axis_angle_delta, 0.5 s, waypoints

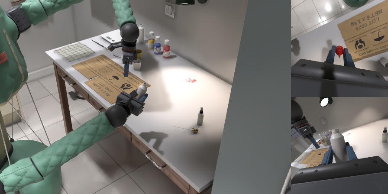R 829 -72 188, 26 96 -11, 93 -28 -22, 37. L 709 121 165, -9 -10 -99, -26 96 -7, 25. Camera 1090 -1217 1014, -17 80 -58, 98 21 1

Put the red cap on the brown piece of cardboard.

right position: 0.0 0.0 0.0; gripper: 3.3
left position: -7.6 3.9 -9.7; rotation: 0.14 -0.23 -0.96 28.1; gripper: 2.0
